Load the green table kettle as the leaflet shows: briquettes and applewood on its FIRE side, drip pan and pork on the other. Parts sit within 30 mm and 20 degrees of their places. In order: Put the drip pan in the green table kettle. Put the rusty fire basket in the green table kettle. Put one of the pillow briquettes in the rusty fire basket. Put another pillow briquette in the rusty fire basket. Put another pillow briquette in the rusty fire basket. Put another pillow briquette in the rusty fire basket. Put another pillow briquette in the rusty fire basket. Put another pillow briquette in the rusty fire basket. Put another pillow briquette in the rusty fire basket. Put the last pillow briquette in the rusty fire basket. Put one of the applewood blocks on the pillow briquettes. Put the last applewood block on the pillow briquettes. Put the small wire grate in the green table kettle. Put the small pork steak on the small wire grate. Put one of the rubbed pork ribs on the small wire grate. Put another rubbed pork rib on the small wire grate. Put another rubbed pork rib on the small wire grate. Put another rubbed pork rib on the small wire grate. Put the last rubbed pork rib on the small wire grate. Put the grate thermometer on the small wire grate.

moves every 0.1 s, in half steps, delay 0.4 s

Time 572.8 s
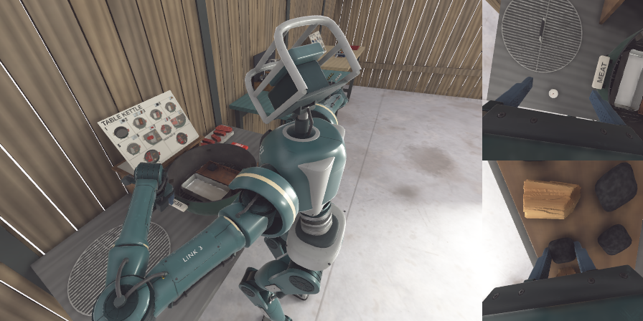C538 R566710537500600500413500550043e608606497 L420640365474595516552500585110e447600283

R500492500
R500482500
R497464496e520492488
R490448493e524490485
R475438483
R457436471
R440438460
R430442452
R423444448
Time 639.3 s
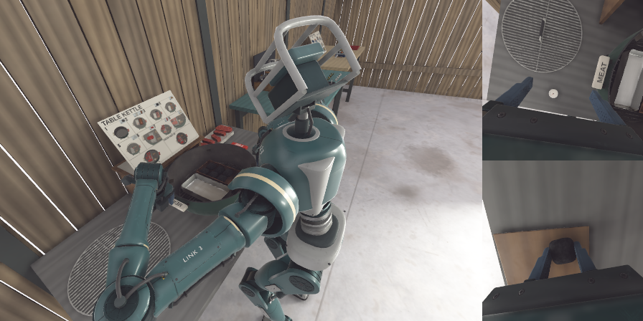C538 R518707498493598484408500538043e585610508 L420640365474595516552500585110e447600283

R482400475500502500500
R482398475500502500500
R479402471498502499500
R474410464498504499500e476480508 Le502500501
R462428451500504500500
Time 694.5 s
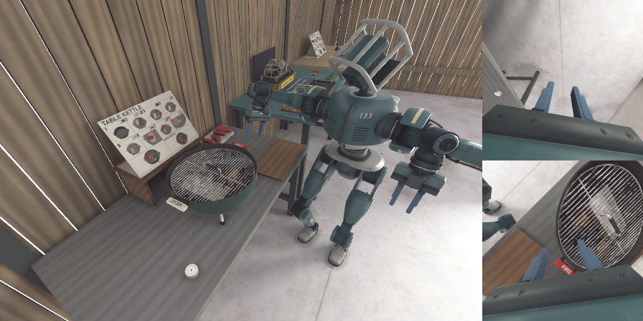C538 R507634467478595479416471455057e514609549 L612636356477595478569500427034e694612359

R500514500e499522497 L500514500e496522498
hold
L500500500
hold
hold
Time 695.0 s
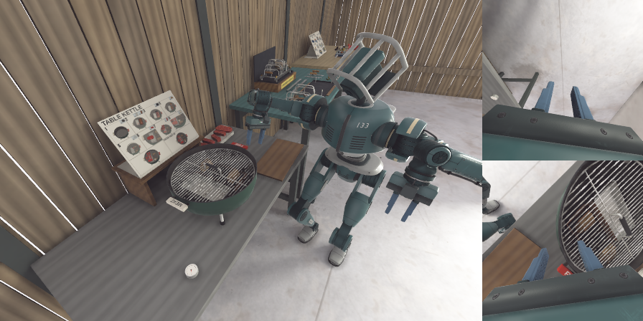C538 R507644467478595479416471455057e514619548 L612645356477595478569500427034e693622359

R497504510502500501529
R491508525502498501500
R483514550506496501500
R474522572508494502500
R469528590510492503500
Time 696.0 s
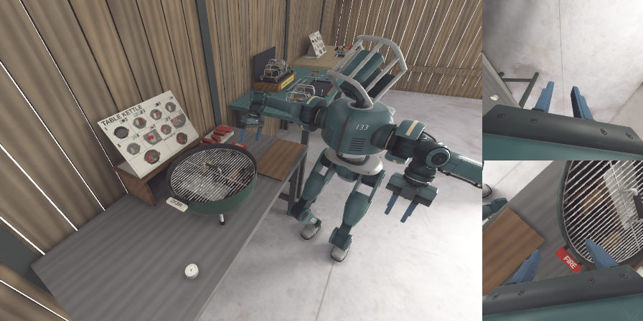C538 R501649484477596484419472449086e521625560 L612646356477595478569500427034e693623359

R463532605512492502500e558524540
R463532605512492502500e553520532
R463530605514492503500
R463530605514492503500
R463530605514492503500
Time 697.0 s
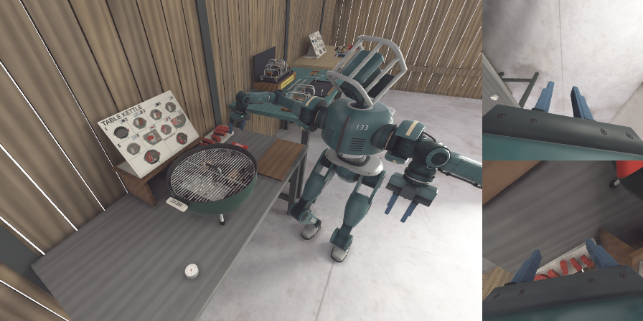C538 R481666541474596504429484432086e551634583 L612646356477595478569500427034e693623359

R463530605512492502500e504500502
R461530604512492502500e498506499
R461530604513492500500
R461528604515492501500
R461530604515492501500
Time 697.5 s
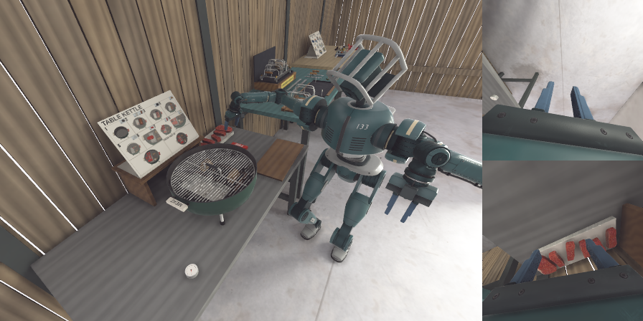C538 R472673566473595513434491426086e556634585 L612646356477595478569500427034e693623359

R460528603512492502500e469502486
R461530601512492502500e462504482
R461530597512492502500e451500477
R465530583513494500500e447496472
R471530564511496501500e452500470
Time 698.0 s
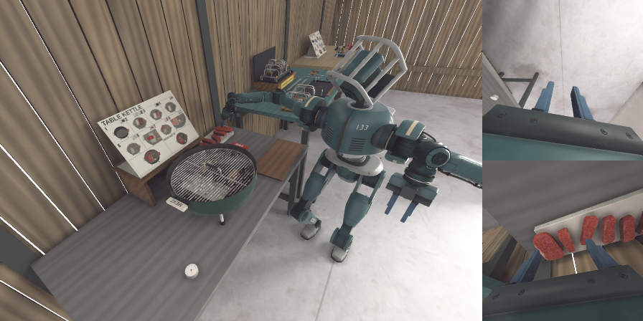C538 R461682598472593523440502420086e553633584 L612646356477595478569500427034e693623359

R481524540
R489514517502498501500
R494506503
hold
hold
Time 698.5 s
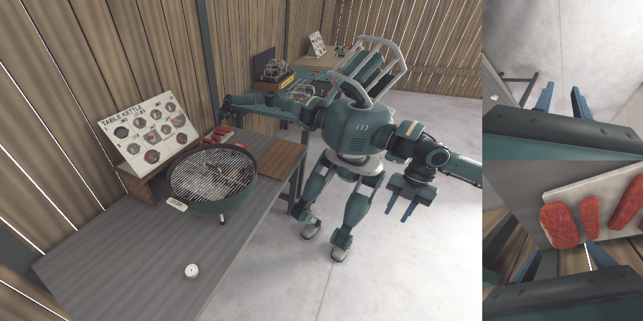C538 R453689619471591530445510417086e541633578 L612646356477595478569500427034e693623359

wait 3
R500502500
R501508498
R503510499500498500500
R503512499
R503512499502498501500
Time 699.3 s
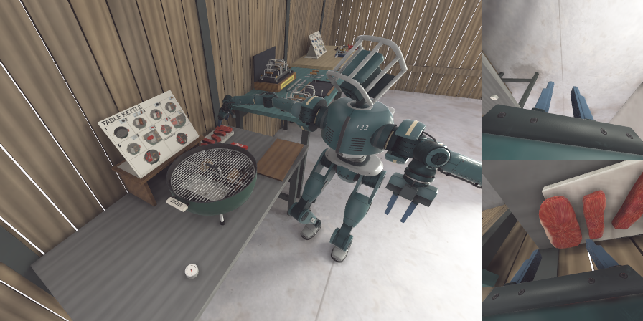C538 R452691621470590531445510417086e538633576 L612646356477595478569500427034e693623359

R503512499
R504512502500498500500
R502512501
R501510498
R503510499500498500500
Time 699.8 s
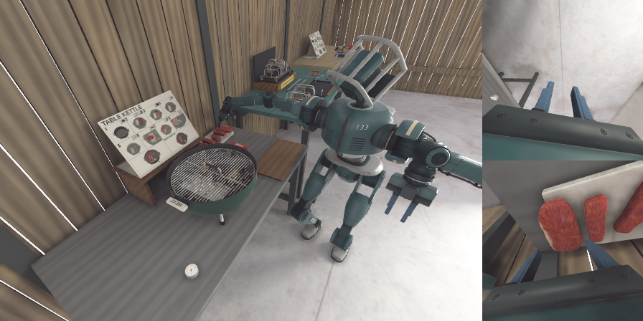C538 R452694621470590531446511416086e538634576 L612646356477595478569500427034e693623359

R503512499
R501512498
R500512500
R500510500
R500512500
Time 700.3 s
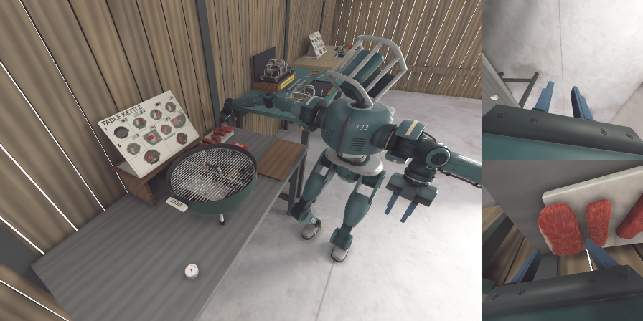C538 R453697621469590531448511416086e539634577 L612646356477595478569500427034e693623359

R500512500
R500512500
R500512500
R500512500
R500510500
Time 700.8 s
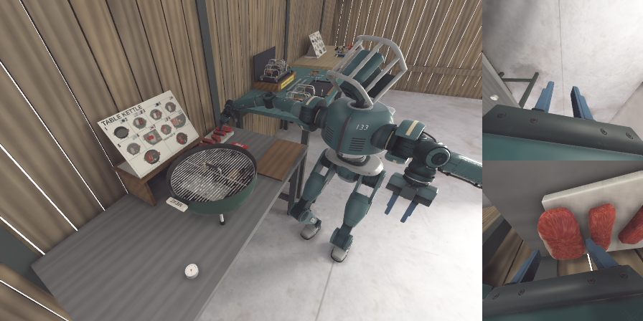C538 R453700621469590530448510415086e539635576 L612646356477595478569500427034e693623359

R500508500500500500493
R499506497
R497504496500500500493
R497502496
R499502497499500502493
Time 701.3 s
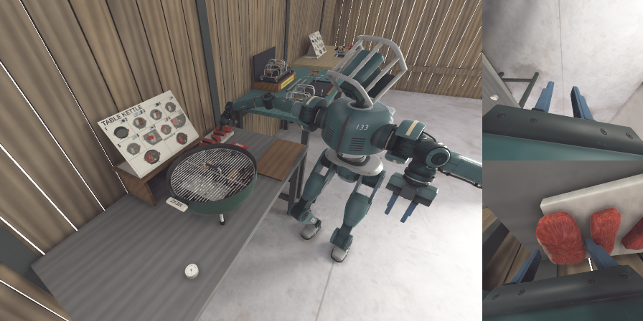C538 R453703621469590530448511415086e538635576 L612646356477595478569500427034e693623359

hold
hold
R500494500
R500484500500500500493
R503464499
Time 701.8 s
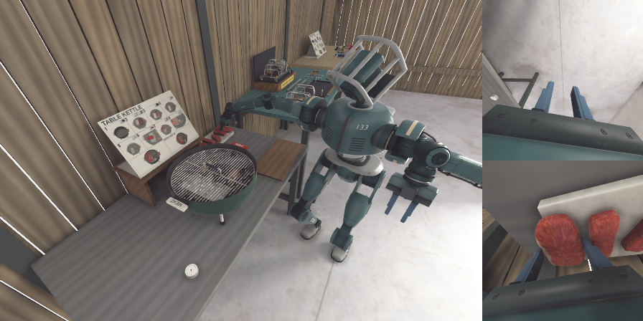C538 R453704620469590531448511415075e537635575 L612646356477595478569500427034e693623359

R506446497500500500500
R513432489e531496523
R521424482
R532418474500500500500
R542416468
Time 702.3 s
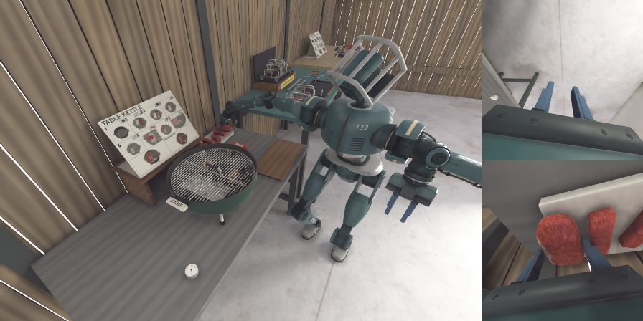C538 R453700620468590530448510415073e539635577 L612646356478595478569500427034e693623359

R544418464e553490523
R545418462e547498518
R545418462
R545420461
R545420461
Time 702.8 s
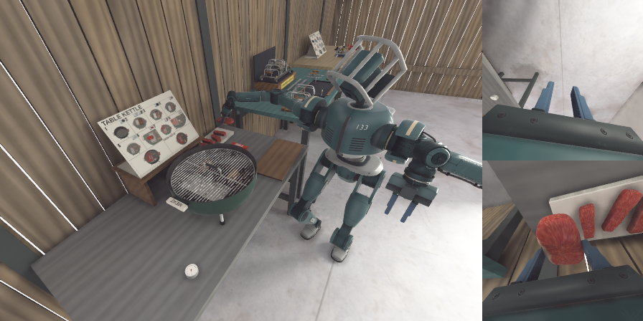C538 R459682616469590530448510415073e551632584 L612646356477595478569500427034e693623359

R545420462e522492505
R541428465
R536438469
R525456477
R514474487e506486501
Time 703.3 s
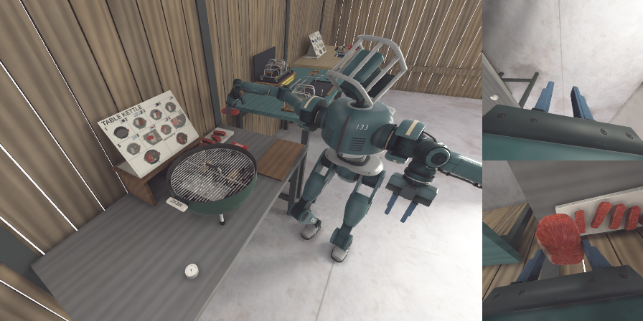C538 R472658605468590531448510415073e562629587 L612646356478595478569500427034e693623359

R505490494e506488501
hold
hold
hold
R500498500
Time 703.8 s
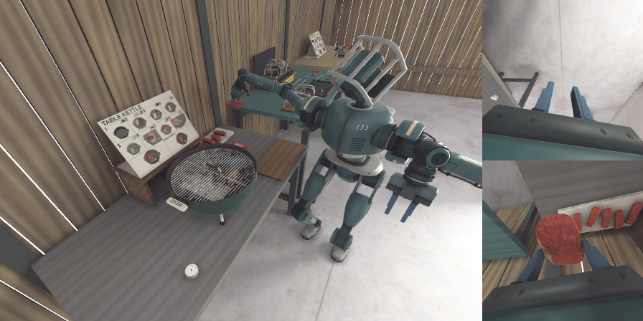C538 R480644598469590530448510415073e566626588 L612646356477595478569500427034e693623359

R500490500 L500492500
R498476499e500478500 L500478500e498480499
R500462500e500460500 L500462500e500460500
R501450498e502450501 L500450500e500450500
R501442498e498448499 L500444500e498450499
R500444500e498452499 L500446500e496454498
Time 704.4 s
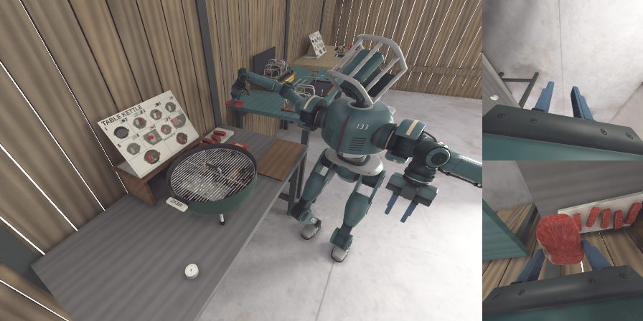C538 R480643598469590530448510415073e566625588 L612645356477595478569500427034e693623359

R500452500e500456500 L501454498e498456499
R500454500e500456500 L501456498e500456500
R500454500e500454500 L500454500e502454501
R500460500e502460501 L500462500e502460501
R500468500e504462502 L500468500e502462501
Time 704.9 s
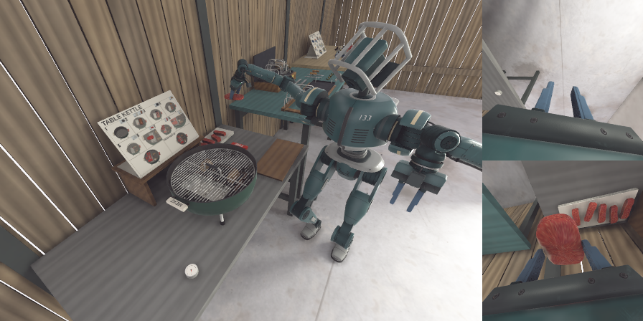C538 R480630598469590530448510415073e565613588 L612632356477595478569500427034e692611359

R500476500e504468502 L500478500e504468502
hold
hold
hold
hold
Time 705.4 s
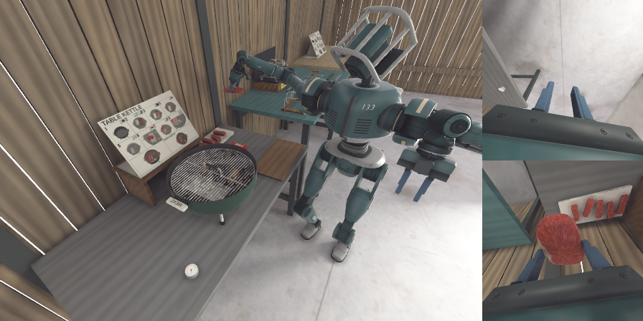C538 R480619598469590530448510415073e566602588 L612621356477595478569500427034e693600359

hold
B502500501
B511499509
B525498521
B540497533
B551497541
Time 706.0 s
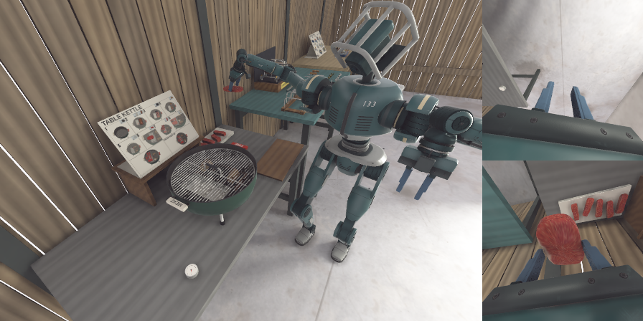C538 R480618598469590530448510415073e566600588 L612620356477595478569500427034e693598359

B557497547
B559497549
B555497546
B547497539
B534497529
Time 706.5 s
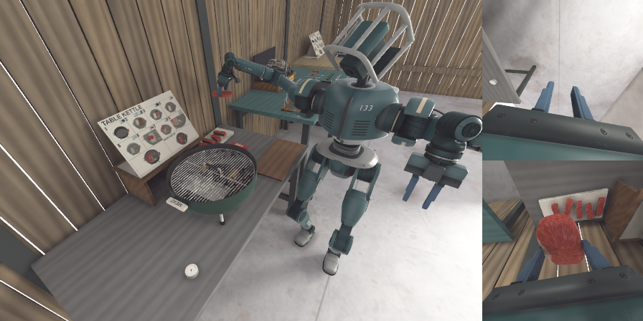C538 R463618579467590527454510412073e545600572 L612620348479595476574500432034e692598355

B519498517
hold
hold
hold
hold
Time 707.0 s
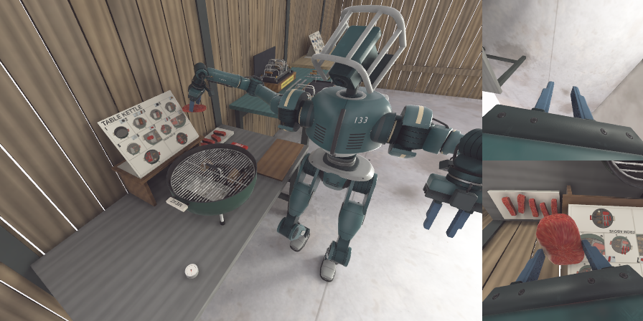C538 R426618528463590522470511405073e512600540 L612621325483595474584500446034e690598348

hold
hold
hold
R503500490500504500500
R506504476500508500500
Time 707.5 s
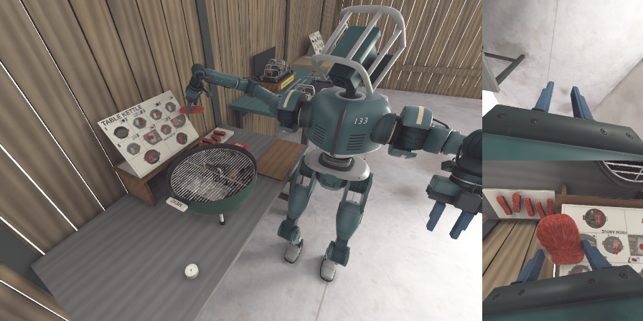C538 R425618526462590521470510405073e510600538 L613620325484595473585500447034e691598348

R510508451500516500500e492482494
R515512429500526500500e483472489
R520516409500532500500e474462482
R522520401500536500500e466450473
R524522402501540498500e459446463
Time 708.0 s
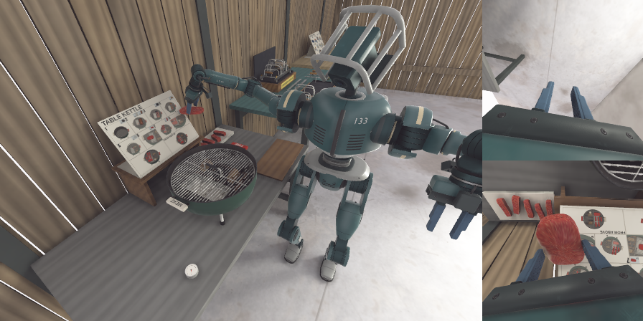C538 R425618523463590522468510406073e510599537 L613620325484595473585500447034e690598347

R525520405500540500500e452454454
R527522406500540500500e451464452
R527522410500540500500e447472445
R526522412500540500500e446484443
R526520416499538502500e447494441
